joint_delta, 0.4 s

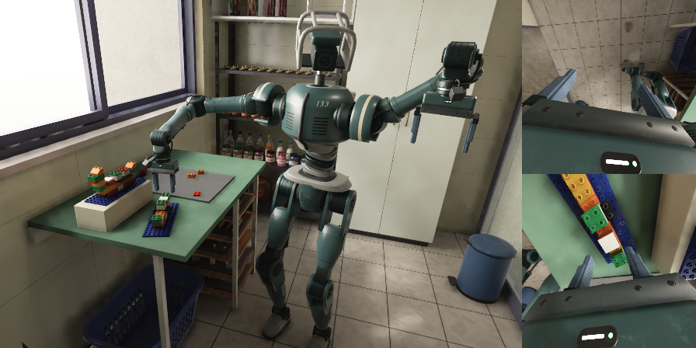R joints 77 69 -91 88 -94 77 -3, 457 -430 108, -1 0 -100, 39 -92 0, 57. L joints 10 128 -1 93 128 -97 2, 332 479 451, 0 0 -100, 0 -100 0, 110. Torso joints 463. Base. Camera 1275 559 679, -78 -51 -37, -56 83 4

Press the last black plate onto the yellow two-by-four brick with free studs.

R450677498605507446725512 B500500500
